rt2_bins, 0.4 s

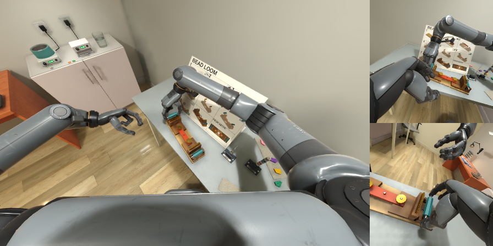R 534 57 78, -7 -4 -100, -37 93 -1, 45, tips 17 5 124, 27 89 125, 6 45 63, -14 43 57. L 398 201 162, -32 -69 -64, -91 42 0, 34, tips 17 -21 123, 26 -72 124, 6 -72 124, -13 -41 67. Base. Camera 121 -1 609, 55 -1 -83, -2 -100 0

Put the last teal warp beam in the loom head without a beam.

0 128 130 123 128 128 131 174 128 128 128 128 128 128 128 128 128 128 128 128 128 128 128 128 128 128 165 128 128 128 128 128 128 128 128 128 128 128 128 128 128 128
